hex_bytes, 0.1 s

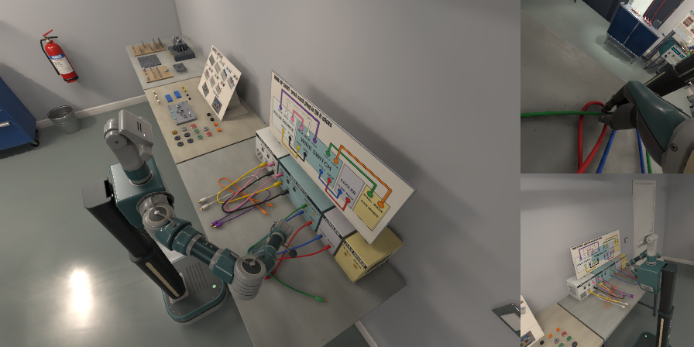R 22 1098 389, 3 99 -12, -86 -4 -51, 0, tips 17 37 126, 18 54 127, 6 45 63, -10 43 56, -22 41 51. Base. Camera 1979, 0 76 65, 100 -1 0

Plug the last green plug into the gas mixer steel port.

800800800800800800DBE7F27448187EA8C98118007FC83B8017EF8457FF7F080F800800800
